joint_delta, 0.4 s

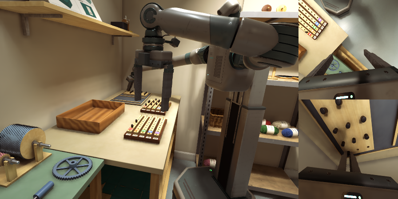R joints 56 68 -65 49 69 -56 38, 601 -862 821, 26 -34 -90, 79 61 0, 11. L joints 97 62 -85 92 -86 101 -119, 603 457 1066, 0 0 -100, -50 87 0, 128. Torso joints 712. Base. Camera 708 1022 1229, -17 -95 -26, -99 16 5

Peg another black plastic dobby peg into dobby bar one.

R525525508546490456513496 L500500500501500500500500 B500500500
